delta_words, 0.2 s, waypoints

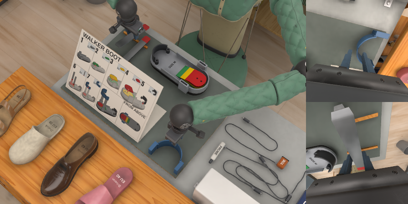R -53 1559 1187, 10 99 13, -77 0 63, 31. L 134 1571 683, 0 100 0, -64 0 -77, 30. Camera 1673, 2 88 48, 100 -2 0

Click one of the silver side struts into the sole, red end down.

R right 36 up 35 near 19 tipnear 10 tipleft 8 close 16 L right 0
